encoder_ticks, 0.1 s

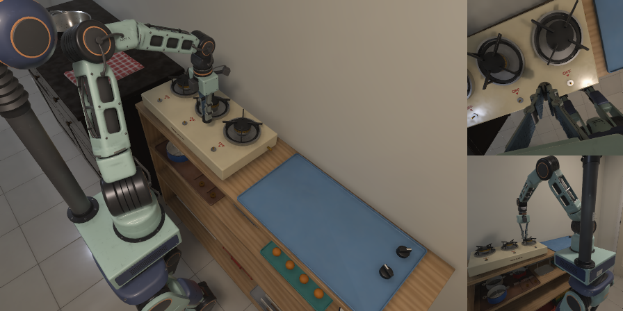R joints -73 32 -62 104 31 64 7, 441 206 187, 0 -1 -100, -9 -100 1, 11. Torso joints 405. Base. Camera -72 -527 980, 43 49 -76, 75 -66 1
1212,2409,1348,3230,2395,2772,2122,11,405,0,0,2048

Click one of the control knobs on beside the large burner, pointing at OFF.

1189,2434,1381,3192,2414,2776,2171,0,405,0,0,2048
